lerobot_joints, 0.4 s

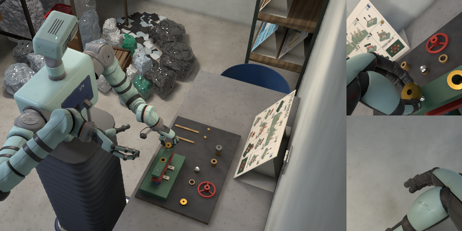R joints 82 88 -35 123 -136 82 -64, 464 -223 661, 65 71 -28, 71 -69 -9, 81, tips 13 -10 103, 18 89 104, 3 90 105. L joints 21 13 -29 122 47 -142 104, 409 130 188, 0 0 -100, -95 -32 0, 22, tips 13 -22 104, 20 -56 105, 5 -56 105. Torso joints 409. Base. Camera 892 -831 1608, -29 60 -75, 90 44 1
{"right_j1.pos": 82.4, "right_j2.pos": 88.0, "right_j3.pos": -35.3, "right_j4.pos": 122.8, "right_j5.pos": -136.3, "right_j6.pos": 81.7, "right_j7.pos": -64.2, "right_grip.pos": 100, "right_thumb_x.pos": 12.6, "right_thumb_y.pos": -10.3, "right_thumb_z.pos": 103.3, "right_index_x.pos": 17.8, "right_index_y.pos": 89.0, "right_index_z.pos": 104.3, "right_middle_x.pos": 3.4, "right_middle_y.pos": 89.6, "right_middle_z.pos": 105.3, "left_j1.pos": 20.8, "left_j2.pos": 12.6, "left_j3.pos": -28.7, "left_j4.pos": 122.0, "left_j5.pos": 46.5, "left_j6.pos": -141.7, "left_j7.pos": 104.4, "left_grip.pos": 27, "left_thumb_x.pos": 12.9, "left_thumb_y.pos": -21.7, "left_thumb_z.pos": 104.2, "left_index_x.pos": 20.1, "left_index_y.pos": -56.2, "left_index_z.pos": 105.5, "left_middle_x.pos": 5.1, "left_middle_y.pos": -55.9, "left_middle_z.pos": 104.7, "t1.pos": 408.9, "forward.pos": 0.0, "left.pos": 0.0, "turn_left.pos": 0.0}

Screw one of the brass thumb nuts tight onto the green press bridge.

{"right_j1.pos": 82.1, "right_j2.pos": 88.1, "right_j3.pos": -35.2, "right_j4.pos": 122.8, "right_j5.pos": -136.2, "right_j6.pos": 81.4, "right_j7.pos": -64.1, "right_grip.pos": 100, "right_thumb_x.pos": 12.6, "right_thumb_y.pos": -10.3, "right_thumb_z.pos": 103.3, "right_index_x.pos": 17.8, "right_index_y.pos": 89.0, "right_index_z.pos": 104.3, "right_middle_x.pos": 3.4, "right_middle_y.pos": 89.6, "right_middle_z.pos": 105.3, "left_j1.pos": 20.8, "left_j2.pos": 12.9, "left_j3.pos": -29.6, "left_j4.pos": 120.9, "left_j5.pos": 45.8, "left_j6.pos": -140.3, "left_j7.pos": 105.0, "left_grip.pos": 8, "left_thumb_x.pos": 13.8, "left_thumb_y.pos": -37.2, "left_thumb_z.pos": 100.1, "left_index_x.pos": 18.9, "left_index_y.pos": -47.7, "left_index_z.pos": 103.3, "left_middle_x.pos": 5.5, "left_middle_y.pos": -48.9, "left_middle_z.pos": 102.0, "t1.pos": 409.2, "forward.pos": 0.0, "left.pos": 0.0, "turn_left.pos": 0.0}
